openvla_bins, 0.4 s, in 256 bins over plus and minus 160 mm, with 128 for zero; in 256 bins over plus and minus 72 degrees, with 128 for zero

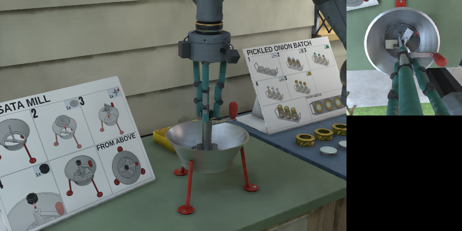R 84 -6 1218, 0 94 34, 24 -33 91, 32. Base. Camera 616, 0 -94 -34

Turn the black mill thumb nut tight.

128 128 127 128 214 158 44 128 128 128
